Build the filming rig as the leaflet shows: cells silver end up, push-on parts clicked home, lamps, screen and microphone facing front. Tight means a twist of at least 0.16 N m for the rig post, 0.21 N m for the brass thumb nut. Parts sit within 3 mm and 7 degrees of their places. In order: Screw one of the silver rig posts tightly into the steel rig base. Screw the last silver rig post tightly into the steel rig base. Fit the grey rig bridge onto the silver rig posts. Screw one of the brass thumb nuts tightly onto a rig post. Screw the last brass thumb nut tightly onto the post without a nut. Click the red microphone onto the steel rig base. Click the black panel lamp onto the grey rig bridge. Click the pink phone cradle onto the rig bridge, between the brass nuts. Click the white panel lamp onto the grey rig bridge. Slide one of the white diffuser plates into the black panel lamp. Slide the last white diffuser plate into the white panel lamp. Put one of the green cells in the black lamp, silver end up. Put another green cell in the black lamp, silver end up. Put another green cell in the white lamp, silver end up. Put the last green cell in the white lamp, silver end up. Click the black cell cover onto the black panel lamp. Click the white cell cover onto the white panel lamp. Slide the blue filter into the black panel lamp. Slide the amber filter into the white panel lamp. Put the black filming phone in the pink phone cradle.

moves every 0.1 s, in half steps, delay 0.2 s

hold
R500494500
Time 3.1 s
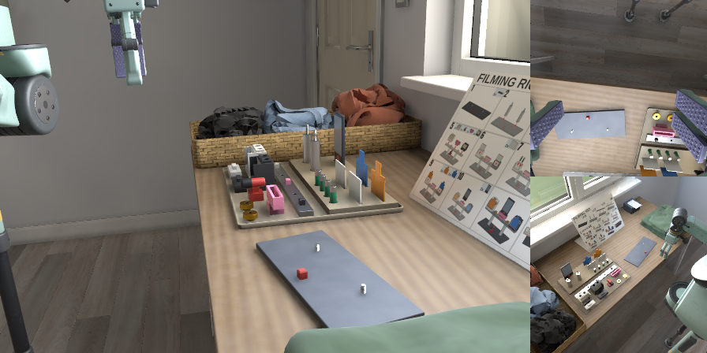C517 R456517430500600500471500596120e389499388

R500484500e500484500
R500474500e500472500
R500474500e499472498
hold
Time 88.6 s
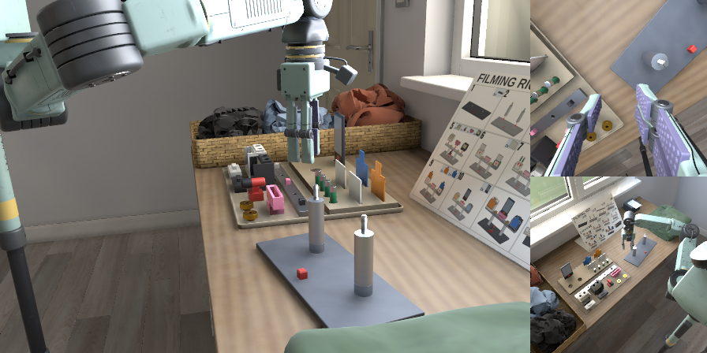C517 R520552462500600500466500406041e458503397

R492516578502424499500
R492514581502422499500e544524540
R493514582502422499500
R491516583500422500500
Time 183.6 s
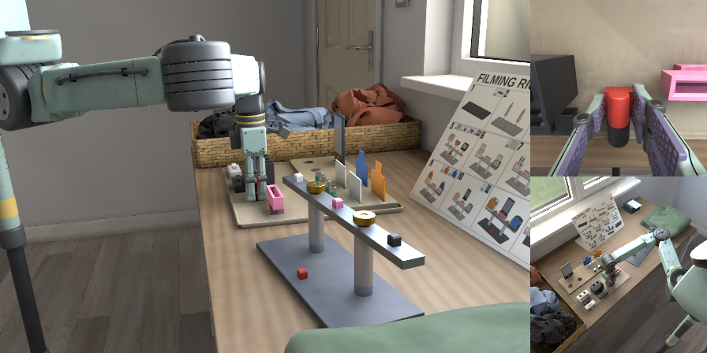C517 R494588512500600500517500402031e481516423

R500482500
R501460497
R498432487
R495416472
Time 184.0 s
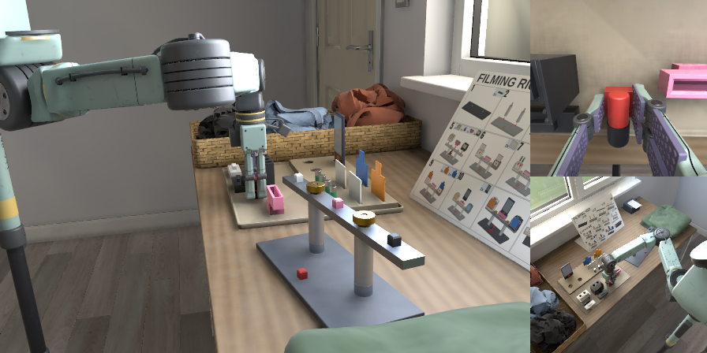C517 R494584512501600500517500402031e481514422

R492432445498498501500e467476452
R491462416498494501500
R493484391499494503500
R495494375499494503500
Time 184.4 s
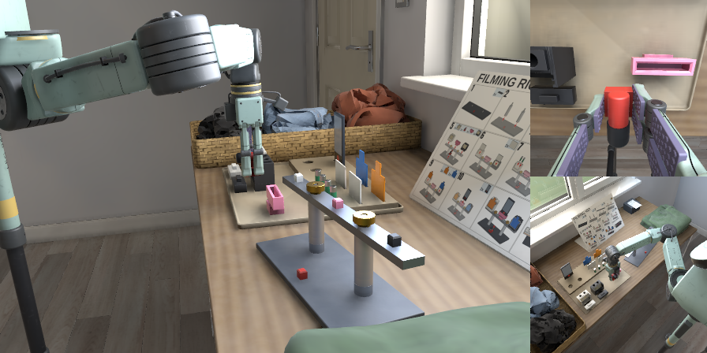C517 R492570500501600500519500402031e473509412

R502500371500492500500
R508504369500492500500
R517508372498494501500
R524510372497494499500
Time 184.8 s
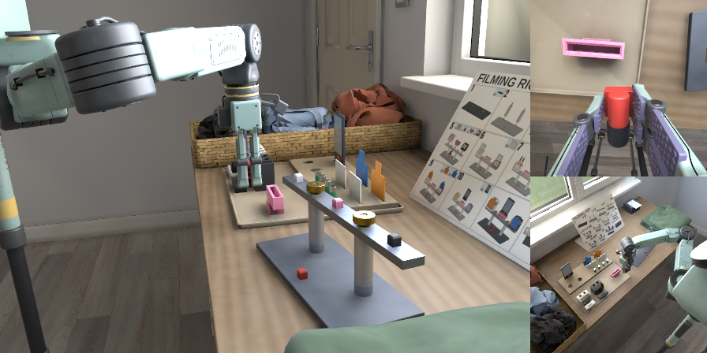C517 R493569473500600501525501403031e453511391

R532512372497492499500
R538512375497492499500e436522466
R546512379498494501500
R552514385499494498500
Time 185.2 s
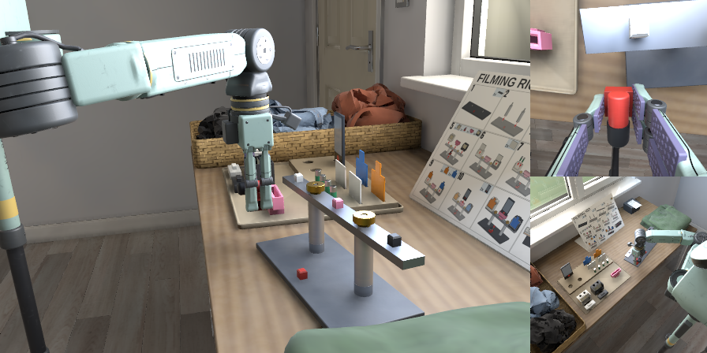C517 R499572446500600501530500405031e436515381

R558518386499492498500
R557524399499494498500
R546536425499496498500
R530540455
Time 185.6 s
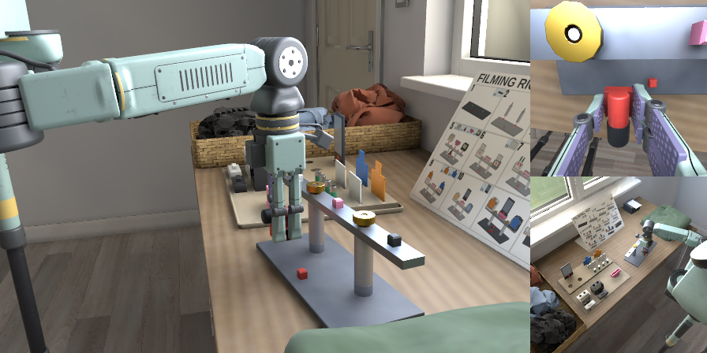C517 R511576422500600501534501406031e431519378

R515528480497498499500
hold
R501500502499500498500
hold
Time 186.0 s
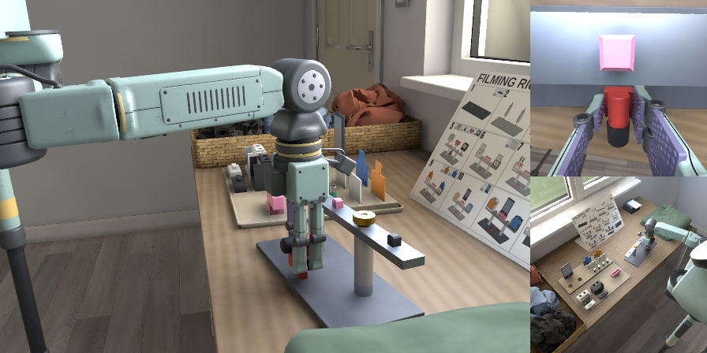C517 R515581416500600500536500407031e432521379

hold
R500504500
R498506501
R498510501
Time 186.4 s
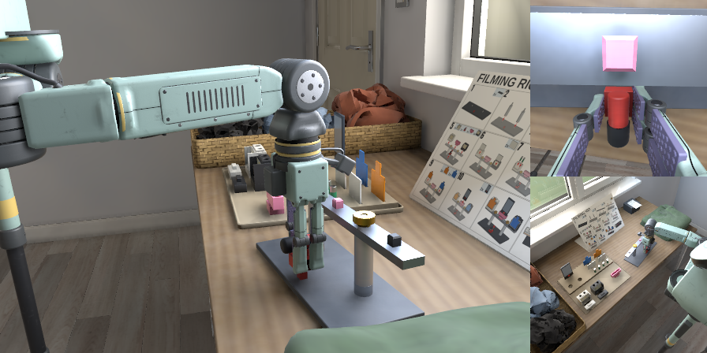C517 R515581416501600500536500407031e432521378

R500510500
R500510500
R500510500
R500512500
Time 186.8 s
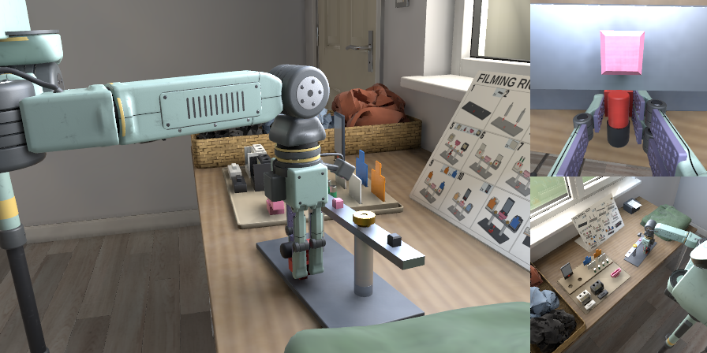C517 R514583416500600500536500407031e432522378

R500512500
hold
hold
hold
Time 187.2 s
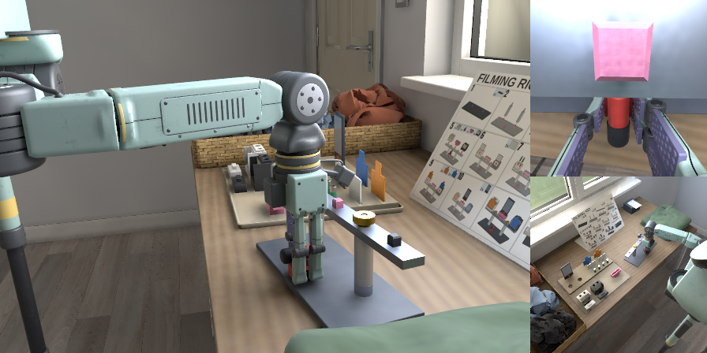C517 R514585416501600500536500407031e432523378

hold
R501508502
R501516502
R501522502
R501528502
hold
R501524502
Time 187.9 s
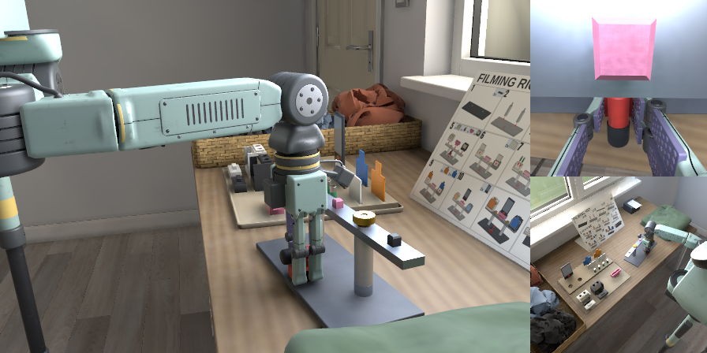C517 R514586416501600500536500407031e432524378

R501512502
R501498502
R501494502
hold
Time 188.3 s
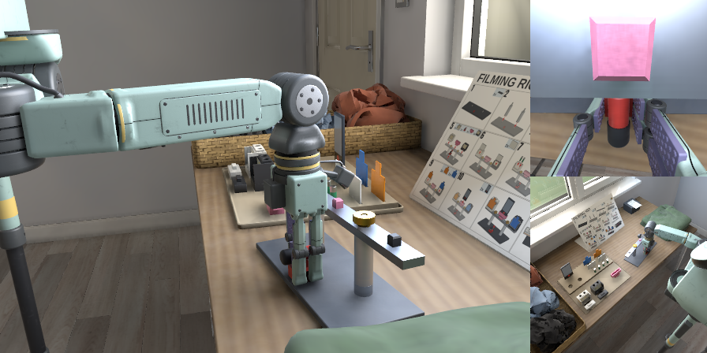C517 R514586416501600500536500407031e431523378

hold
R500498500500500500500
hold
hold
hold
R500500500
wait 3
R500500500500500500540
R500496500500500500540
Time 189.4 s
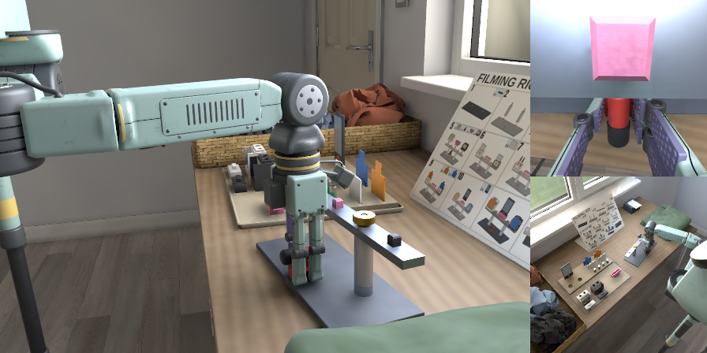C517 R514586416501600500536500407031e431523378

R501494502500500500540
R501496502500500500540
R500500500500500500540
R500500500500500500535
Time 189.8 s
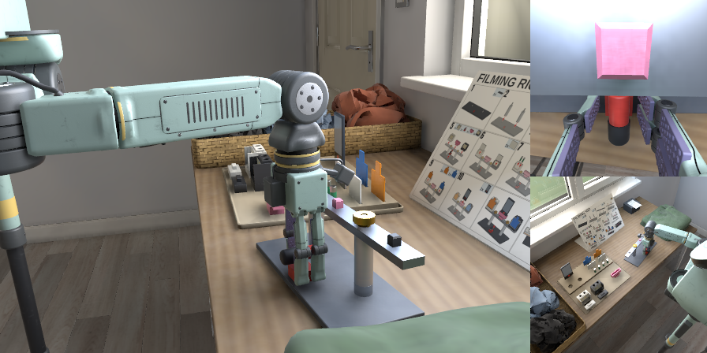C517 R514585416501600500536500407060e432523378

R500500500
hold
hold
hold
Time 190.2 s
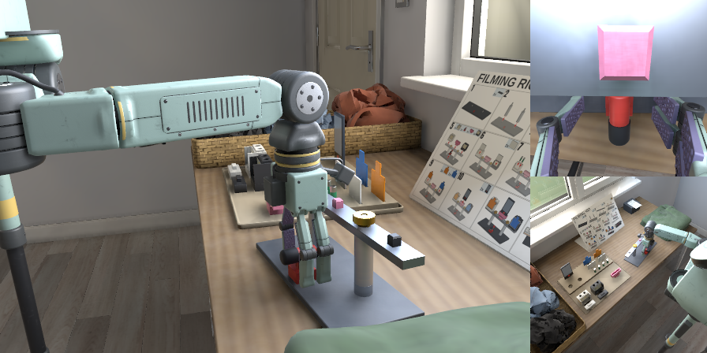C517 R514585416501600500536500407090e432523378

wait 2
R500494500
R498470501
R494446509
R479430529500502500500
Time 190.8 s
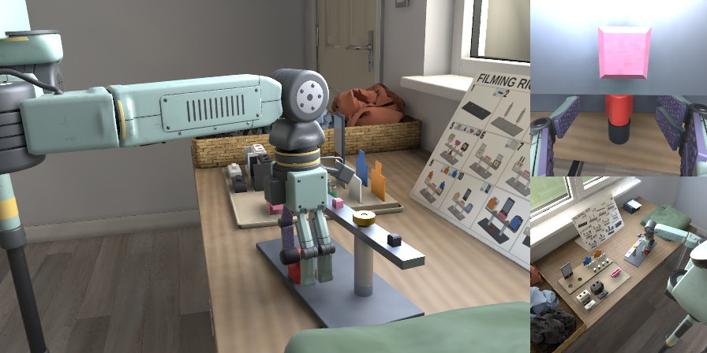C517 R514582416501600500536500407090e431521378

R463430552
R446450578500504500500
R437478599501506502500
R437492613501506502500
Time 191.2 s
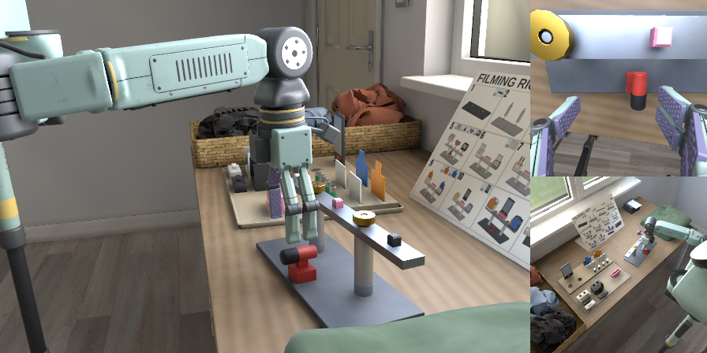C517 R507569426502600499534499406090e430514378

R441496620501504502500
R448496623501504502500e551488521
R456496624501506502500e567488532
R463498627501506502500e585488546
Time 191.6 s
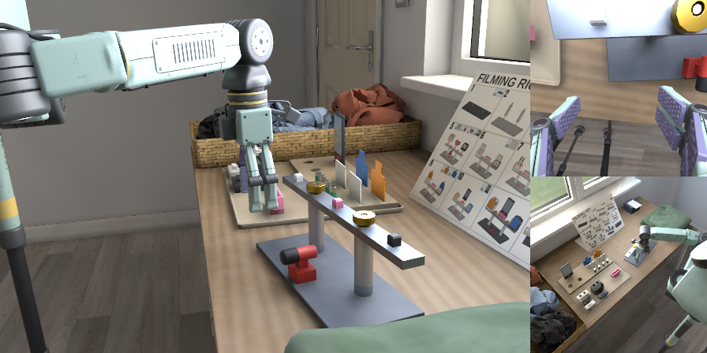C517 R494567451501600499530499405090e436510381

R472498630501506502500e594480560
R481496632503506501500e598480573
R490496630503506501500
R498496632501504502500
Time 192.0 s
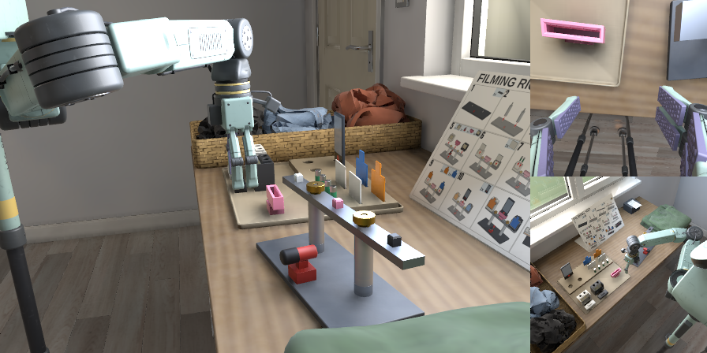C517 R488566478501600499525499403090e456506394

R508496633501504502500
R516496630503506501500
R522496628503506501500
R531500627502506499500
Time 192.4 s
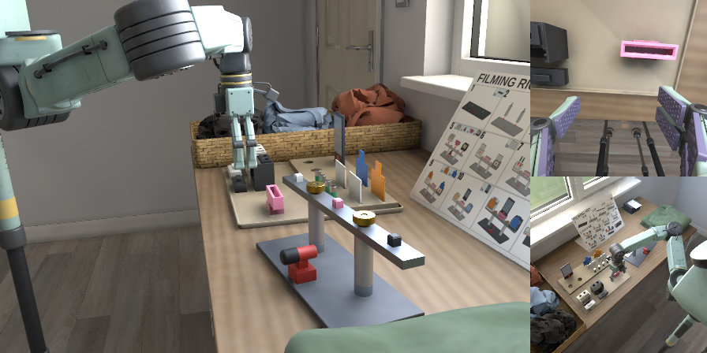C517 R489566507500600499522499402090e476502418

R535506619502504499500
R531516595502504499500
R524524564
R513518530
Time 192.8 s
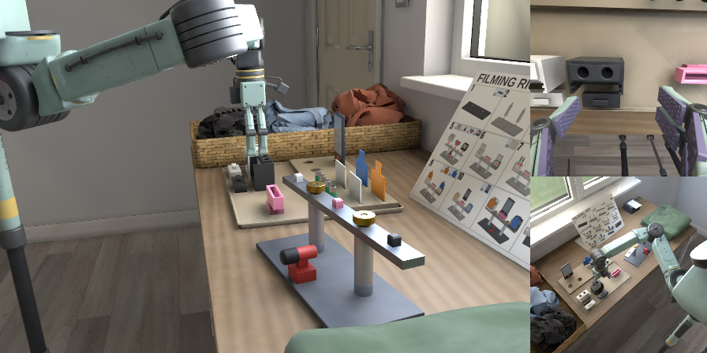C517 R496568533499600499518499402090e486502442

hold
hold
hold
R503516501e503516498
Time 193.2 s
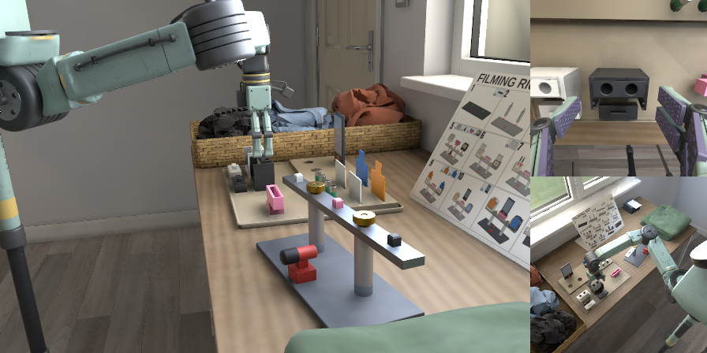C517 R497569535500600500518500402090e487503446

R504534499
R503548501500502500500
R500550500
R500546500
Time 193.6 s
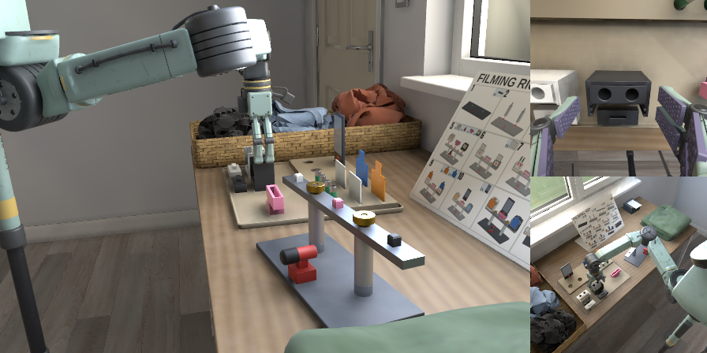C517 R497575535500600500517500401090e488507446

R500538500
R500520500
hold
hold
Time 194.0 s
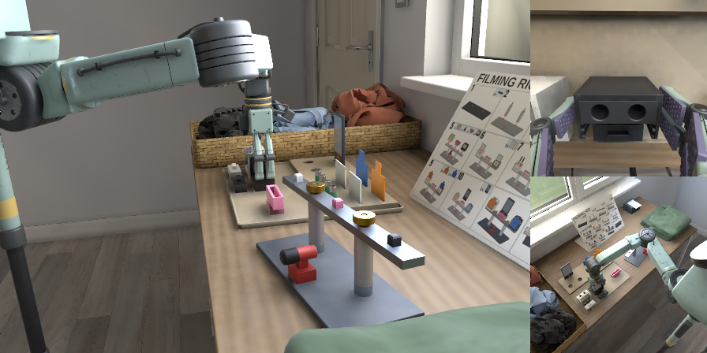C517 R497583535500600500517500401090e488511446

R500500500501500502476
hold
hold
hold
hold
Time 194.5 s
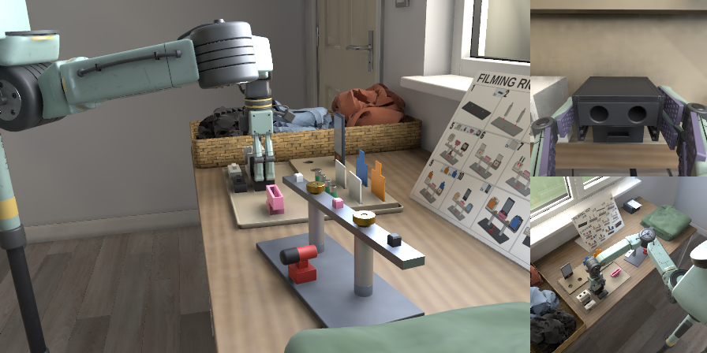C517 R497583535499600500517500401080e488511446

hold
hold
hold
hold
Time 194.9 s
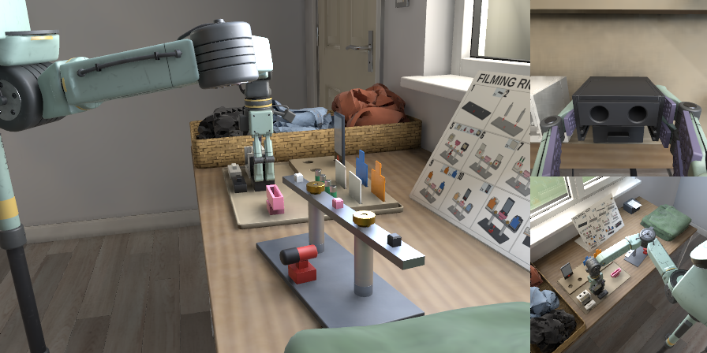C517 R497583535499600500517500401077e488511446

hold
R500482500
R502464496
R508444473499498498500
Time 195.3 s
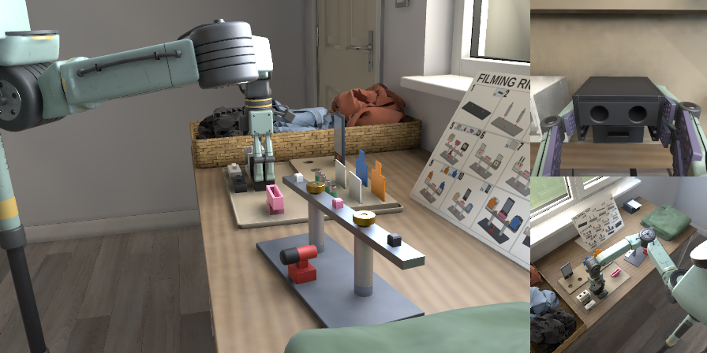C517 R497582535499600500517500401077e488510446

R516434445
R525432420500498500500
R530436402501496502500
R530446395
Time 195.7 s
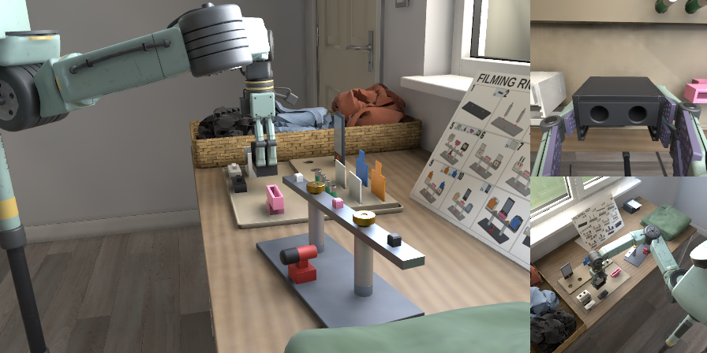C517 R501568525501600500518500402077e484503435

R532450391498496501500
R533452388498494501500e454492422
R534452387e452496426
R534454390500496500500e452494436
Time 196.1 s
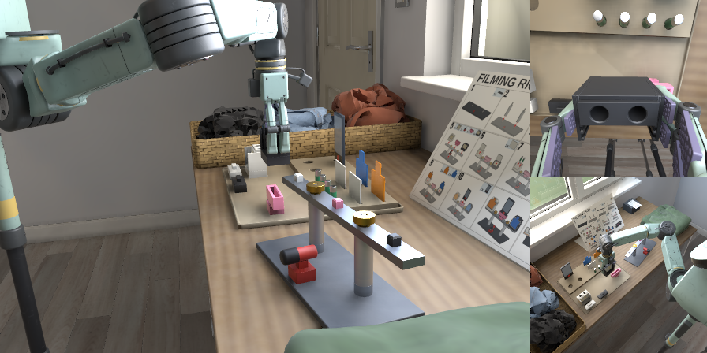C517 R507557501500600501522501402077e474500417

R534454390497496499500e451492442
R534458387497496499500
R535466384498496501500
R535478382500496500500
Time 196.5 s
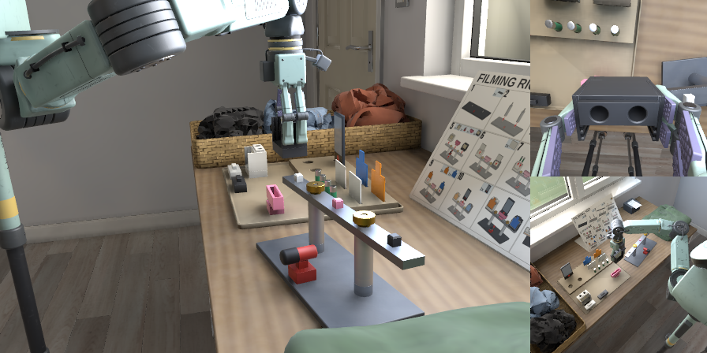C517 R515547477500600500525500403077e464499403

R535490382499496498500
R535496382497496499500
R535498382498496501500
R535500382500496500500
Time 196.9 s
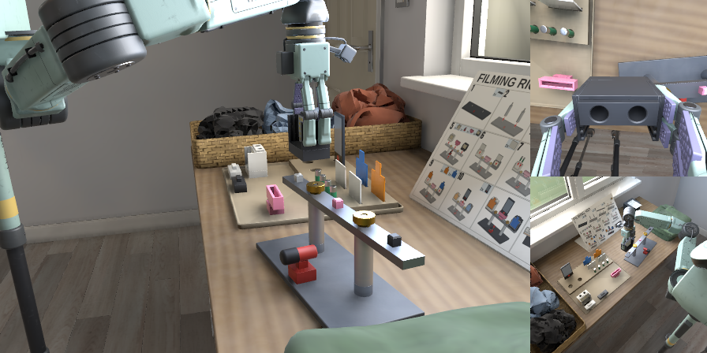C517 R522544451500600500528500404077e454501394

R536500379499496498500e472490483
R536500379497496499500e476482490
R537498380497496499500e491490497
R538500382499496498500
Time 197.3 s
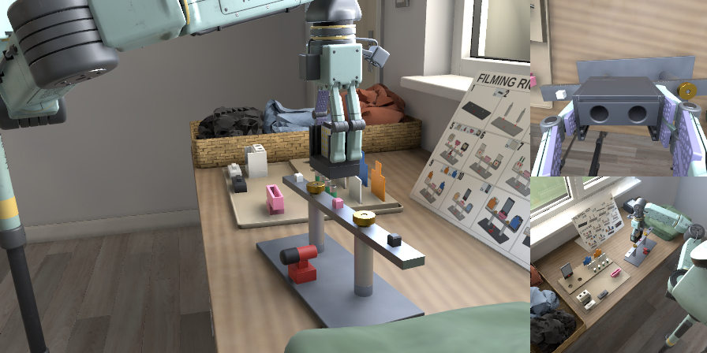C517 R530544425499600500531501405077e449500391

R537502383499496498500
R535506384499496498500
R532514391497496499500
R526530417497496499500
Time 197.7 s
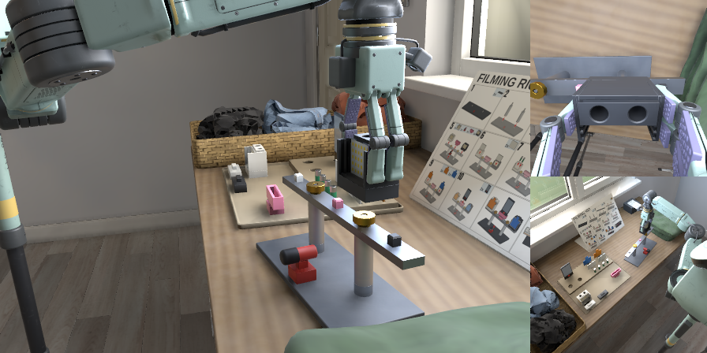C517 R538545400499600501534501406077e450502391

R517538454
R509526482
hold
R501500502499500498500
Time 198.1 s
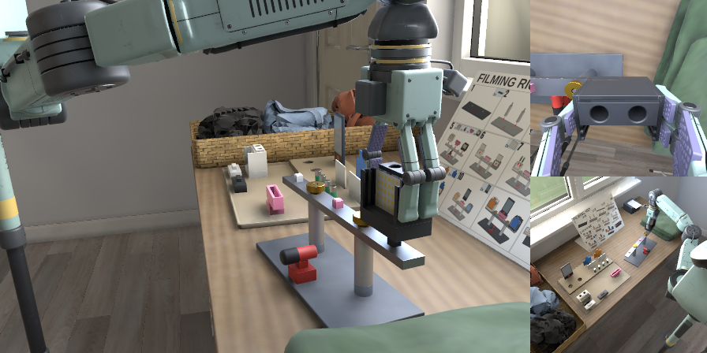C517 R541551387499600500536501407077e453505392

hold
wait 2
R500502500
R499504498
R499508498
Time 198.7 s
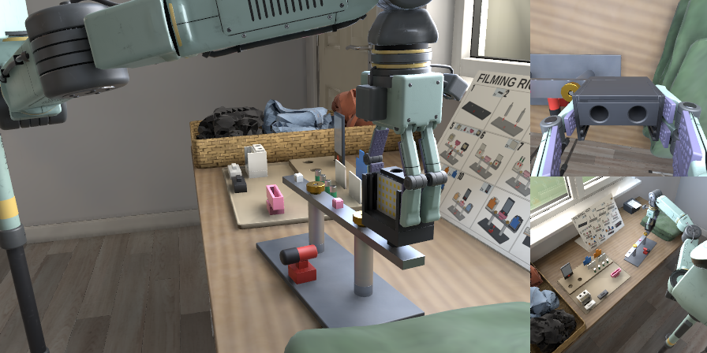C517 R541551387500600500536500407077e453505392

R499510498
R500510500
R500510500
R501512502
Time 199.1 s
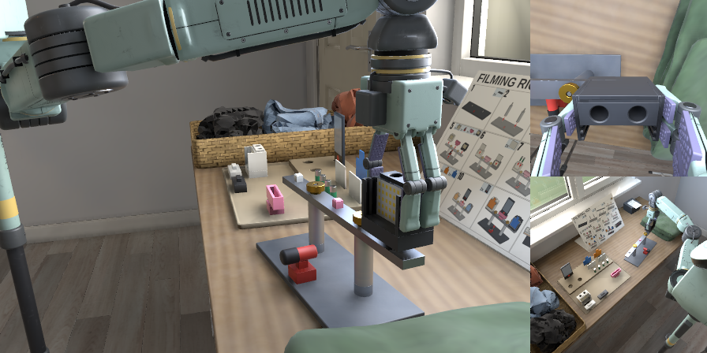C517 R541553387500600500536500407077e452506391

R501512502
R500506500
hold
hold
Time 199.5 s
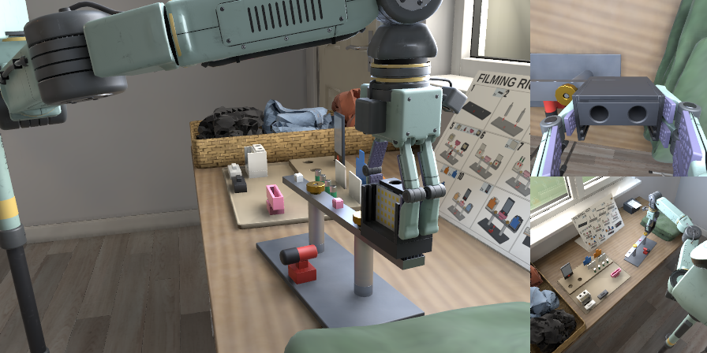C517 R541555387499600500536500407077e452507391

R503508501
R503516501
R501522502
R502528499
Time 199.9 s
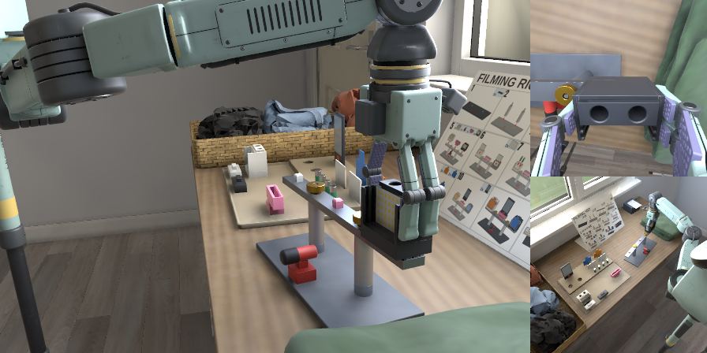C517 R541555387500600500536500407077e452507391

R502528499
R503524501
R503510501
R503498501
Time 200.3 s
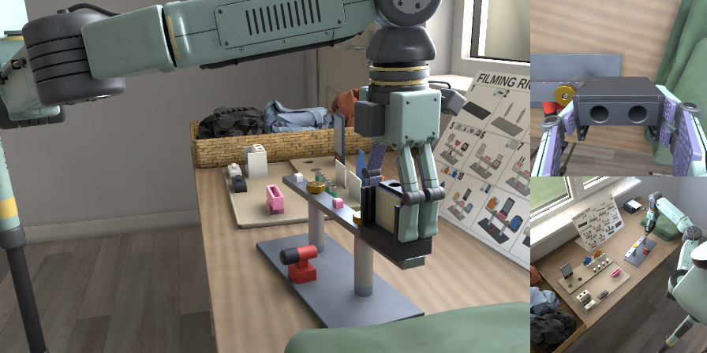C517 R541556387500600500536500407077e452508391

R503494501
hold
hold
R500498500
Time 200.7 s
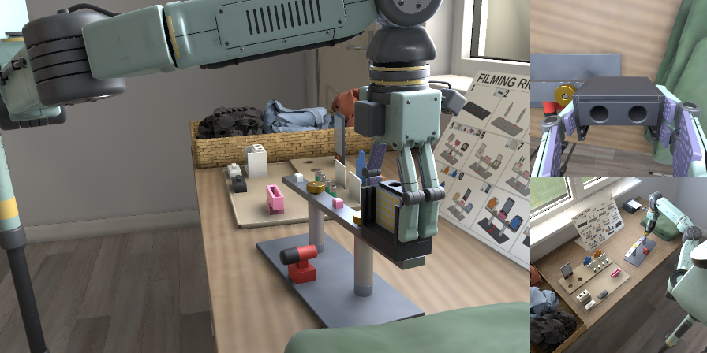C517 R541555387500600500536500407077e452507391

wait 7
R500500500500500500510
R500500500500500500507
hold
hold
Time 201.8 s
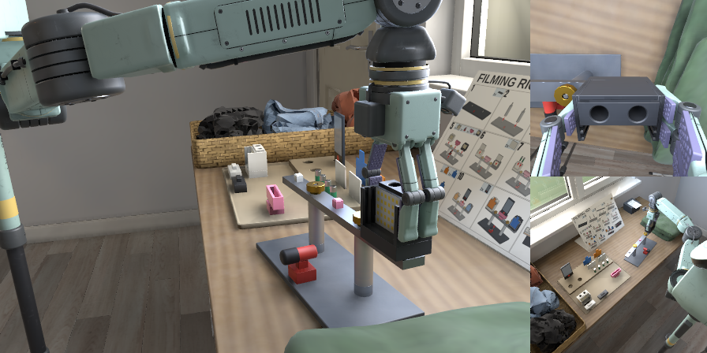C517 R541555387500600500535500407080e452507391

R500496500
R500478500
R501456502
R501438502
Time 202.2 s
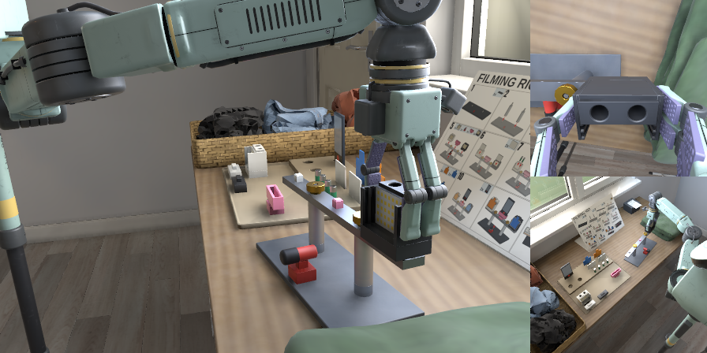C517 R541554387500600500536500407084e452506391

R501436502
R500462500
hold
hold
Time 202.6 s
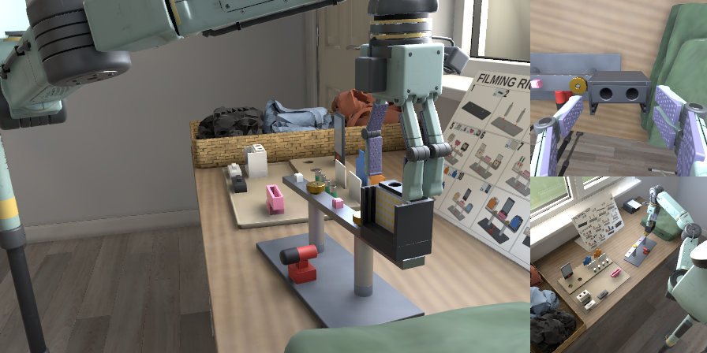C517 R541542387500600500536500407084e453501394

R500500500
R497498507500498500460
R489498530500490500460
R479496558500478500460
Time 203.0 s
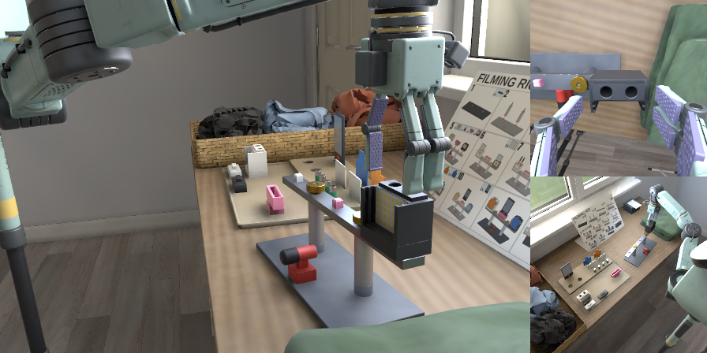C517 R541542388500600500536500407084e453501394

R470492588500466500460
R464492607500460500461
R459498617501456502500
R461506616501456502500
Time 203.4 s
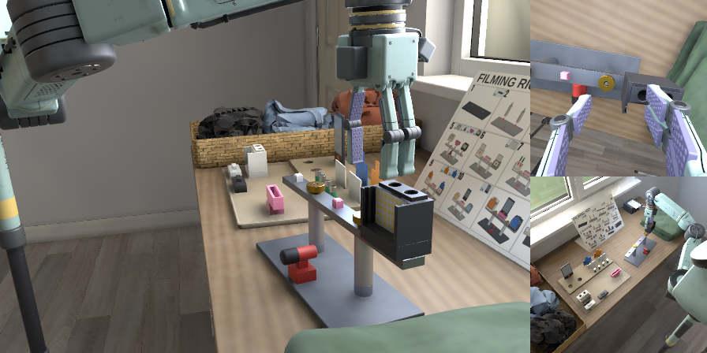C517 R534541408500600499559499420052e448499390

R461514616501456502500
R460520619501456502500
R457524619503454501500
R459528617503456501500
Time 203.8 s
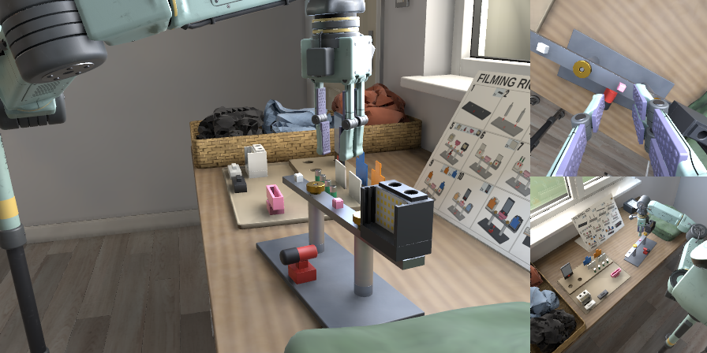C517 R526543430500600498580499440034e448500390

R462530615501456502500
R462532615501456502500
R459532617503456501500
R459536615503458501500
